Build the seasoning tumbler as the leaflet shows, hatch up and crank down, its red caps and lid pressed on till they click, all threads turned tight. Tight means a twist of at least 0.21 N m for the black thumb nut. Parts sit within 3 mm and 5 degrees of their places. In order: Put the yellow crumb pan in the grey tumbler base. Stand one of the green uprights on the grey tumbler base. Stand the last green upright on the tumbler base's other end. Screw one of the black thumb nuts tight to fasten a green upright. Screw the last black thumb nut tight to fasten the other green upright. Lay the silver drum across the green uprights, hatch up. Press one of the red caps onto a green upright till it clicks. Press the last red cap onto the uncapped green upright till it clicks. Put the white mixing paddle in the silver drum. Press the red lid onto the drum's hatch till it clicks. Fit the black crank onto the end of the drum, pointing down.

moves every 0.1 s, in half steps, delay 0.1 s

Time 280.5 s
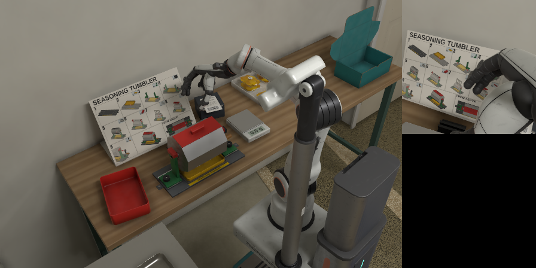C541 R476731575456588481446491583084t521514677i533618678m509621678r486557593l470556584e571668469

R437490466514504484500t500499500i500499500m500499500r500500501l500500501
R437496462514504486500t500509500i500494500m500495500r500500499l500500499
R440500457514504486500t500497500i500501500m501500500r500500501l500500501
R448502454511502489500i500501500
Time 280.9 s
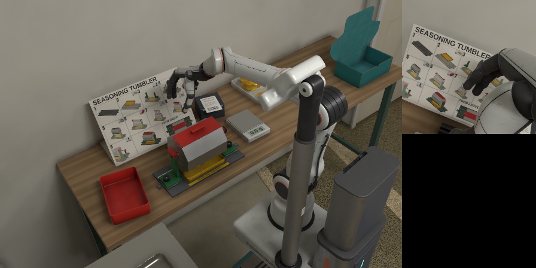C541 R460729567470595494447489584073t521520677i533615678m509616678r486557593l470556584e575668473

R454504453509502489500m500501500
R466508454505502489500
R476508457503502494500
R489504475502500498500
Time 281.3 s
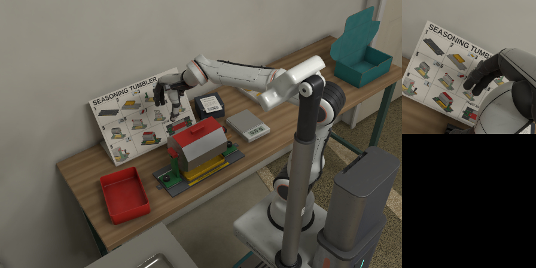C541 R450730557479598500448488584079t521516677i533617678m509616678r486557593l469556584e575668476

R499502492
hold
hold
R504498501500500500500
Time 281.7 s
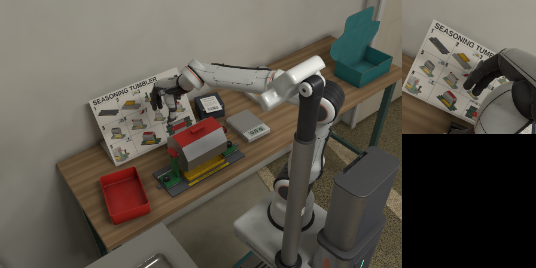C541 R449731555479598501447488584079t521516677i533617678m509616678r486557593l469556584e575667476

hold
B497497501
R504500499 B490488504
B480476507
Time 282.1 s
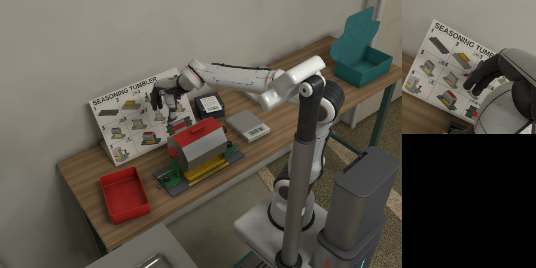C541 R450731555480598501447488584079t521516677i533617678m509616678r486557593l469556584e575667477

B472466510
B467460512
B467459513
B470463512
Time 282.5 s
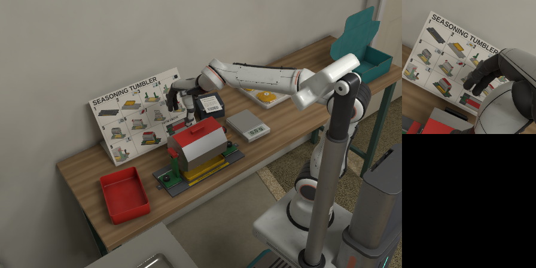C541 R468731551480598500445488582079t521516677i533617678m509616678r486557593l469556584e593668477

B475470510
B484481506
B494492502
hold
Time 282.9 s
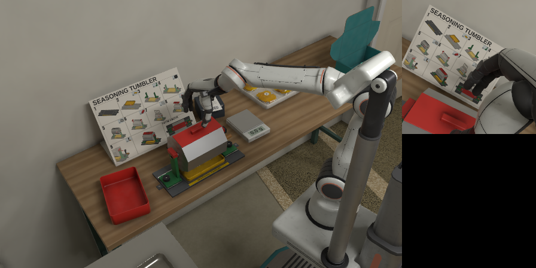C541 R481731549479598500442488581079t521516677i533617678m509616678r486557593l469556584e610668478

hold
hold
hold
hold
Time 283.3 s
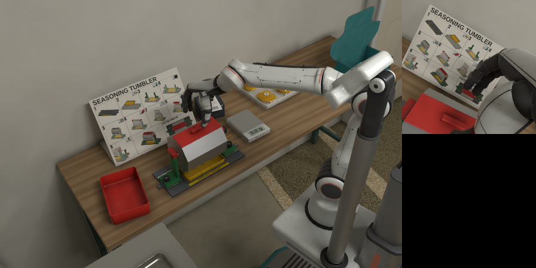C541 R480731549479598500442488581079t521516677i533617678m509616678r486557593l469556584e610668478

hold
R506518499t500504500i500497500m500497500
R508534499498502500500t500506500i500495500m500495500
R506526499m500495500
R504508499500500500500t500502500i500499500m500499500
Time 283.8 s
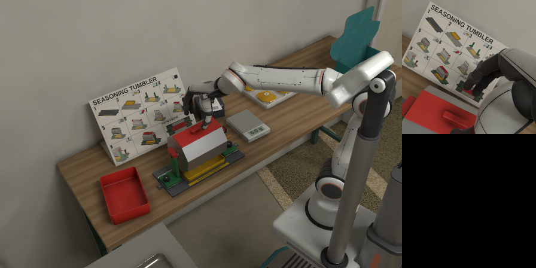C541 R481736549480598499443489582071t521520677i533613678m509613678r486557593l469556584e610668478

Rt500509499i500496500m500496499r500500498l501500498
Rt500502500i500498500m500498500r499500500l501500500
Rr500500501
Rt500502501i500495500m500495501
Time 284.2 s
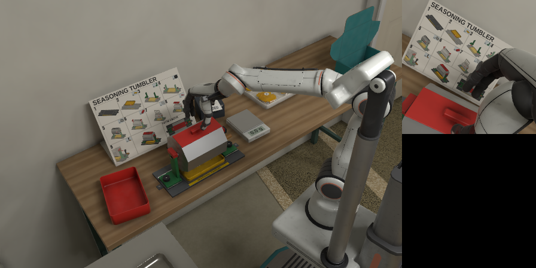C541 R481736549480598499443489581063t521526676i533610678m509609678r486557593l470556584e610668478

Rt500509500i500489500m500489500
Rt500511500i500488500m500488500
Rt500511500i500488500m500489500
Rt500504499i500498499m500498499r500500499
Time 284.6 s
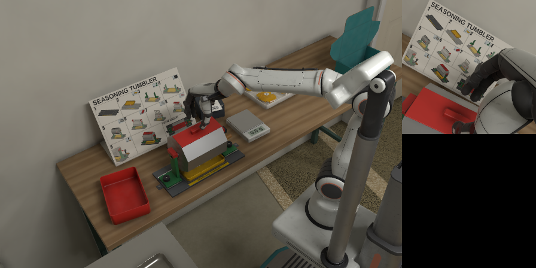C541 R481736549480598499443489581046t521532677i533601678m509600678r486557594l470556584e610668478

Rt501513497i499494499m500494498r500500496l500500497
Rt500502500i500498500m500498500r499500500l500499500
Rt500503500m500497500r499500500l500499500
Rt500510498i500494499m500494499r500501498l500501498
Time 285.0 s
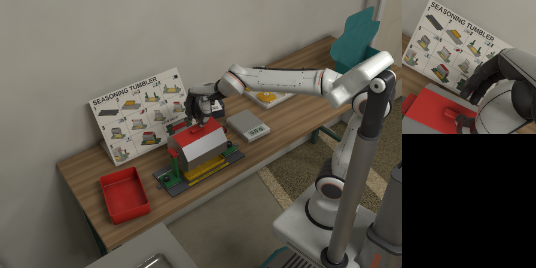C541 R481736549480598499443489581028t522543675i533593677m509593677r486557592l470556583e610667478

Rt500499500i500499500m500499500r500500501l500500501
Rt500507499i500496499m500496499r500500499l501500499
Rt499492502i501503501m500504501r500500503l501500502
Rm500503501
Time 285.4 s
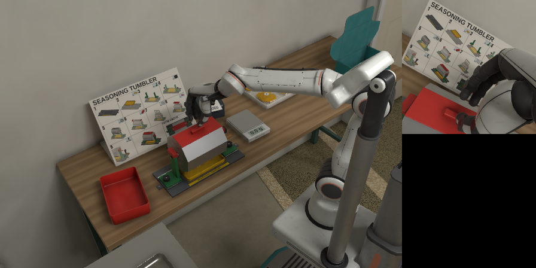C541 R481736549480598499443489581022t522547675i533590677m509589677r486557592l470555583e610667478

Ri500503501
Rl500500501
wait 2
R504498501
hold
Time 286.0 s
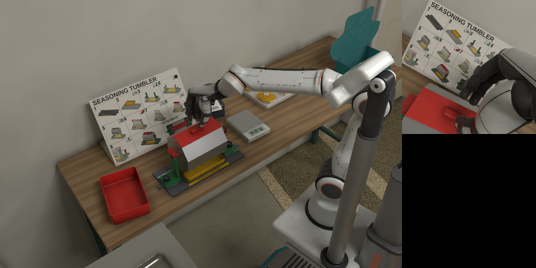C541 R481736549480598499443489581031t521540676i533593678m509593678r486557594l470556585e610667478

hold
hold
R504510498504500501500
R505520493506500503500
R505526493504500503500
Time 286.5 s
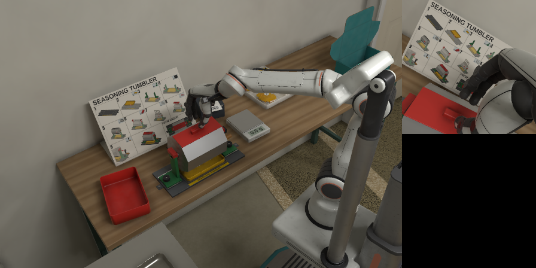C541 R481738549479598502443486581031t521540676i533593678m509593678r486557594l470556585e611668478

R504526498
R504526499
R504522499
R507514495505500505500
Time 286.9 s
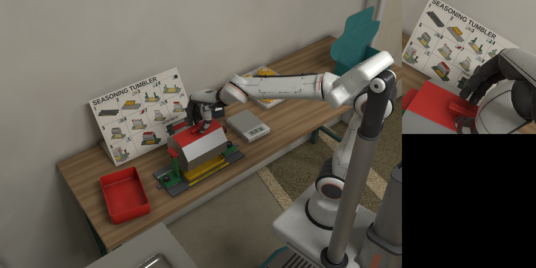C541 R481743548478598502443485581031t521540676i533593678m509593678r486557594l470556585e612668478

R511508491511500509500
R514504486513500508500
R514504486513500508500
R514506486513500508500
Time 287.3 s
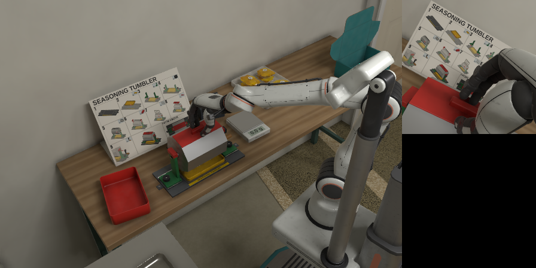C541 R482745546473596510444476579031t521540676i533593678m509593678r486557594l470556585e616668476

R513504488511500509500
R507502491
R504500499
R497496508493500495500
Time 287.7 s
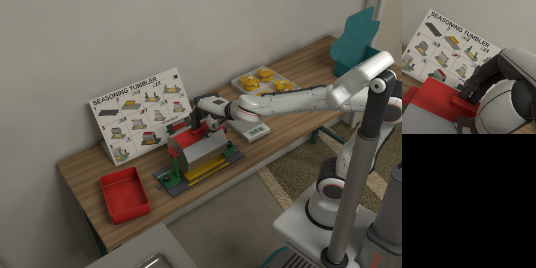C541 R484745544468593516445468577032t521540676i533593678m509593678r486557594l470556585e621670475

R492494515487500490500
R490494519482500488500
R492494519482500488500
R494494515487500492500
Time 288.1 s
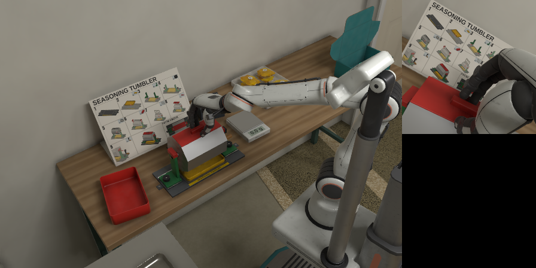C541 R481745548476597505443482581032t521540676i533593678m509593678r486557594l470556585e613668477

R495496511489500493500
R497496510491500495500
R497496510491500495500
R497498510491500495500
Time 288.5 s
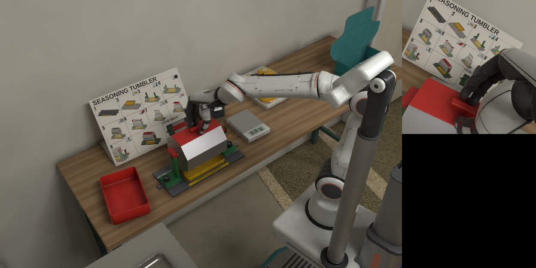C541 R480744550481598497443492582032t521540676i533593678m509593678r486557594l470556585e607667480

R497498508493500495500
R499498506496500497500
R499498506496500497500
R501500506494500497500
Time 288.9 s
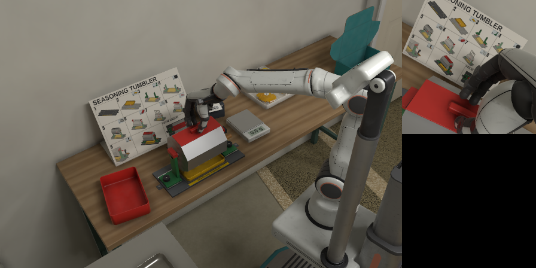C541 R479744551485599492443497582032t521540676i533593678m509593678r486557594l470556585e603667482

R501500506496500497500
R501500506496500499500
R501500504496500499500
R501500504
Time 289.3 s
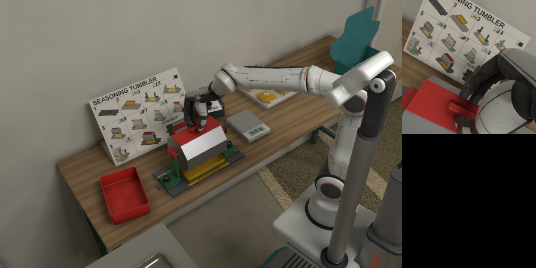C541 R479744552487599489443502582032t521540676i533593678m509593678r486557594l470556585e601667483

R500500502498500498500
R502500502498500498500
R502500502498500498500
hold
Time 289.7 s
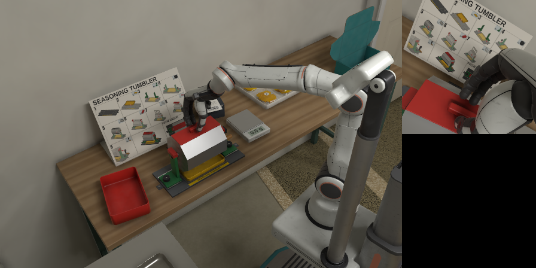C541 R478744552488599487443504582031t521540676i533593678m509593678r486557594l470556585e599667484

Rm500501501
hold
hold
hold
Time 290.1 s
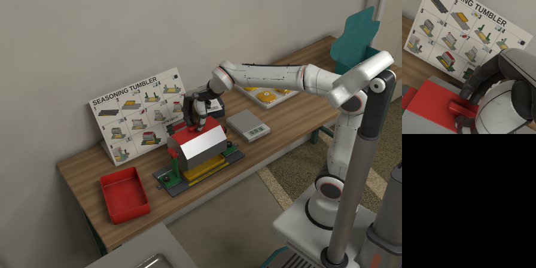C541 R478744552489599487443504582032t521540676i533593678m509593678r486557594l470556585e599667484

R502500502
R502500504
R501500504
hold
R502500502
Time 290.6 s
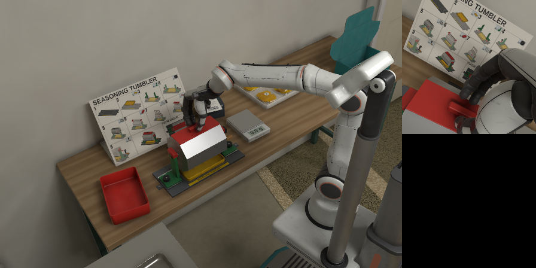C541 R478744553489599487443504582032t521540676i533593678m509594678r486557594l470556585e599667484

R502500502
hold
Rm500500499
hold
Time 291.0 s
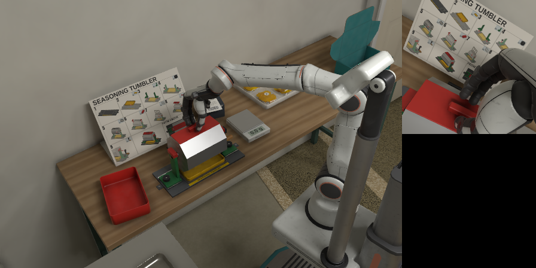C541 R478744553489599487443504582032t521540676i533593678m509593678r486557594l470556585e598667485

hold
hold
R502498502
R502498504
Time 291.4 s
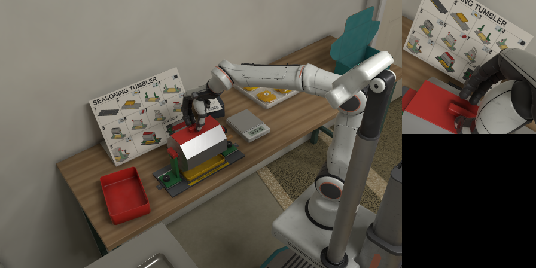C541 R478744553489599487443504582032t521540676i533593678m509593677r486557594l470556585e598667485

hold
R502500502
hold
hold
hold
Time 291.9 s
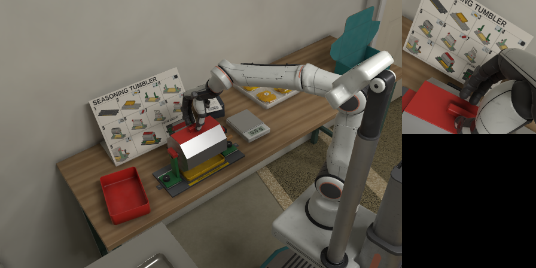C541 R477744554489599487443504582032t521540677i533593678m509593677r486557594l470556585e598667485

R502498502
hold
hold
hold
hold
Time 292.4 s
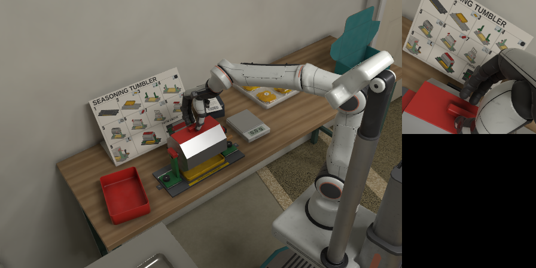C541 R477744554489599487443504582032t521540677i533593678m509593677r486557594l470556585e598667485

R504498498
R505496495
R506484497
R506470499
R504460499
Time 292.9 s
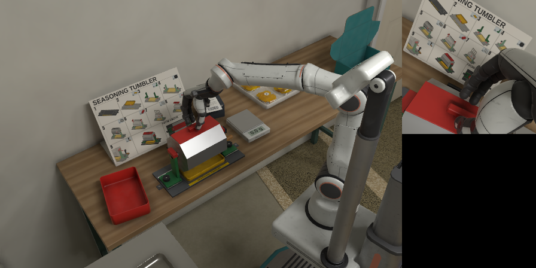C541 R478741553488598487443504582032t521540677i533593678m509593677r486557594l470556585e599667484

R504460499
R504476499
R504492501
R502500502
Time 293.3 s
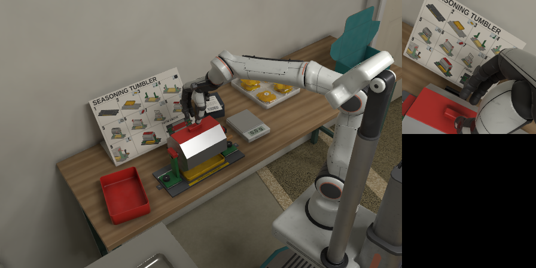C541 R478735553489599487443504582032t521540677i533593678m509593677r486557594l470556585e599667484

hold
R504494499t500497500i500503500m500503501
R510462497t500491500i500509500m500508501
R515428492t500486500i500514500m500513500
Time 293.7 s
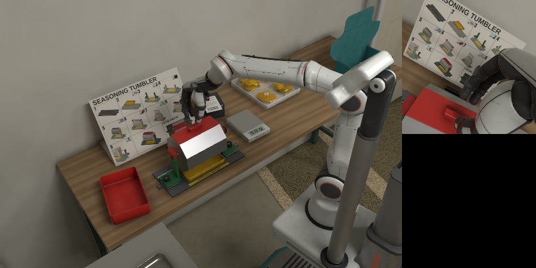C541 R478732553489598487443504582038t521537677i533596678m509597678r486557594l470556585e599667484

R528416484
R539426477
R553434471i500501500m500502500
R558446466
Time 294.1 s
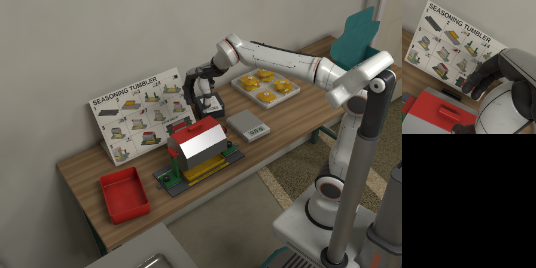C541 R484717549488599488443503582060t521526677i533607678m509607678r486557594l470556585e604667481

R549464472
R532482482
R515494492
hold
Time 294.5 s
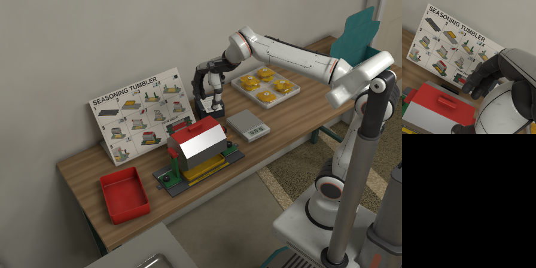C541 R492710544488598488443503582060t521525677i533607678m509607678r486557594l470556585e612668476

hold
hold
hold
hold
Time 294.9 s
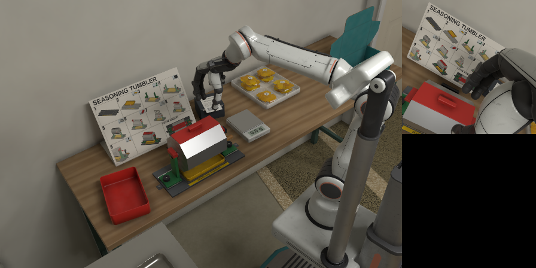C541 R492710544489599487443504582060t521525677i533607678m509607678r486557594l470556585e612668476

hold
R504500501
hold
hold
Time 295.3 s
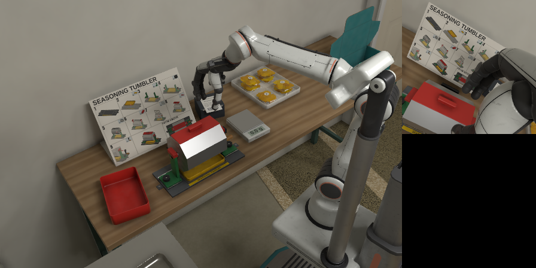C541 R492710544489599487443504582060t521525677i533607678m509607678r486557594l470556585e612668476

R504500499
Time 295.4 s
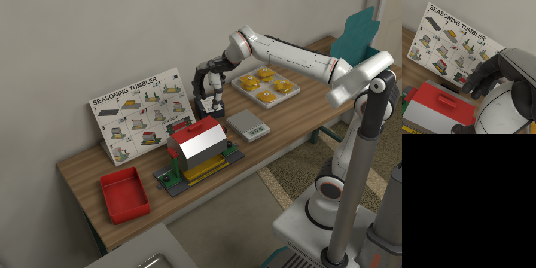C541 R492710544489598487443504582060t521525677i533607678m509607678r486557594l470556585e612668476

done
